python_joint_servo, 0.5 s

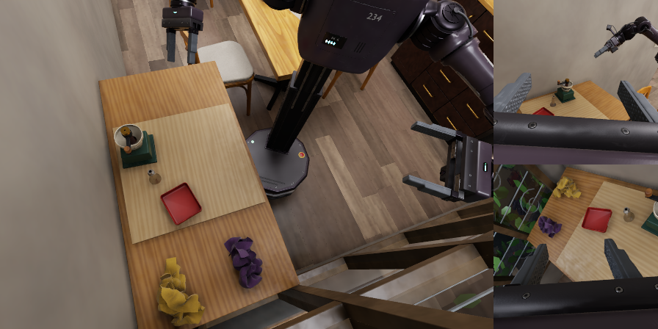R joints 101 142 -73 139 -64 20 -56, 319 -443 1317, 73 13 -67, -25 -86 -44, 71. L joints 74 51 -47 83 -64 60 -123, 528 119 1462, -12 -99 -7, -99 12 7, 110. Torso joints 930. Base. Camera 818 -190 1852, -41 0 -91, -24 97 11
right.servo_j([1.770, 2.486, -1.271, 2.429, -1.109, 0.354, -0.977])
right.gripper.move(0.071)
left.servo_j([1.289, 0.898, -0.813, 1.450, -1.113, 1.052, -2.139])
left.gripper.move(0.110)
torso.move(0.930)
base.move(0.000, 0.000, 0.000)

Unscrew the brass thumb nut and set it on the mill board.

right.servo_j([1.734, 2.320, -1.627, 2.270, -0.926, -0.143, -0.923])
right.gripper.move(0.052)
left.servo_j([1.290, 0.897, -0.814, 1.449, -1.113, 1.053, -2.140])
